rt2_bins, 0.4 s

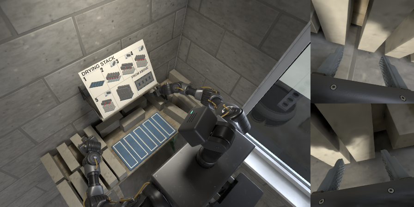R 688 -394 824, 63 0 -78, 0 100 0, 69. L 666 246 852, 67 4 -74, -7 100 0, 68. Base. Camera 29 297 2068, 38 -41 -83, -67 -74 5

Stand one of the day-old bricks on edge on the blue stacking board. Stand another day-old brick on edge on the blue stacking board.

0 128 128 128 128 128 128 95 142 83 111 126 137 118 96 128 128 128
